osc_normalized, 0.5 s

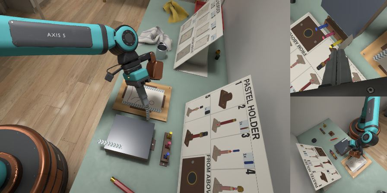R 695 399 156, 54 -45 -71, -55 45 -71, 0. Camera 735 85 662, -8 55 -83, 96 27 9

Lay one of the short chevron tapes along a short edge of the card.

[0.180, 0.233, -0.090, 0.008, 0.006, -0.547, 1.00]
